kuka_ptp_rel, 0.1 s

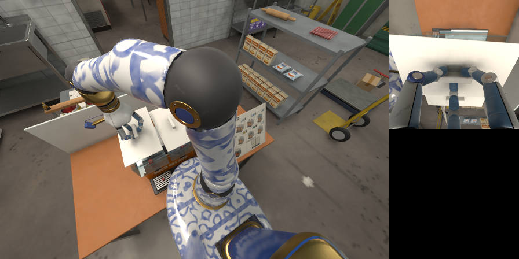R joints -43 5 -11 107 -3 71 62, 374 182 418, -2 -9 -100, 87 -49 2, 26, tips 0 -24 147, 18 14 147, -15 8 147. Torso joints 587. Base. Camera 1 117 878, 47 -27 -84, -49 -87 0

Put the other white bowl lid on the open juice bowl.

PTP_REL {A1 0.12, A2 0.31, A3 0.08, A4 0.89, A5 0.04, A6 -1.28, A7 -0.92}
GRIP(11.5)
